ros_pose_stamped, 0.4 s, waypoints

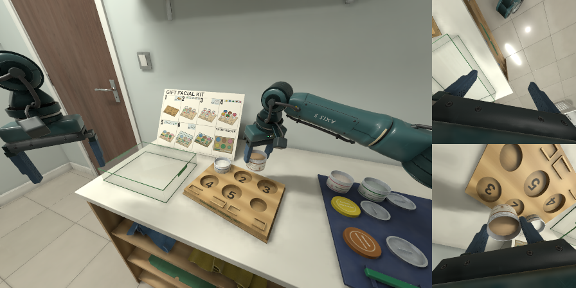R 537 -130 117, 20 6 -98, -32 95 -1, 64. L 399 350 174, 0 0 -100, -50 87 0, 110. Base. Camera 120 1 401, 87 1 -49, 1 -100 0
right_pose: {position: {x: 0.5371, y: -0.1303, z: 0.1173}, orientation: {x: -0.161, y: 0.981, z: 0.014, w: 0.106}}
right_gripper: {position: 0.0643}
left_pose: {position: {x: 0.3990, y: 0.3500, z: 0.1740}, orientation: {x: 0.258, y: -0.966, z: -0.002, w: 0.001}}
left_gripper: {position: 0.1100}
base: {forward: 0.0000, left: 0.0000, turn_left: 0.000}

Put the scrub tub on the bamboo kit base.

right_pose: {position: {x: 0.5468, y: -0.0951, z: 0.0969}, orientation: {x: -0.176, y: 0.978, z: 0.019, w: 0.107}}
right_gripper: {position: 0.0567}
left_pose: {position: {x: 0.3989, y: 0.3499, z: 0.1742}, orientation: {x: 0.258, y: -0.966, z: -0.002, w: 0.001}}
base: {forward: -0.0001, left: 0.0001, turn_left: 0.000}
